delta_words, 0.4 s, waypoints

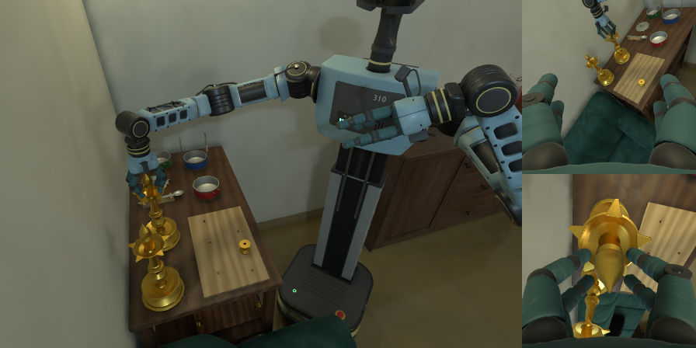R -339 608 723, 0 100 0, 87 0 50, 38, tips 18 -27 131, 19 27 131, -19 27 131, -19 -27 131. L 195 296 530, -81 53 26, 51 42 75, 112, tips 19 66 131, 19 -66 131, -19 -66 131, -19 66 131. Base. Camera 867, 1 60 80, 100 -2 0

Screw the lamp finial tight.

R right 1 tipaway 0 close 28t500513500i500487500m500490500r500509500 L right 0 tipaway 0 B501499500
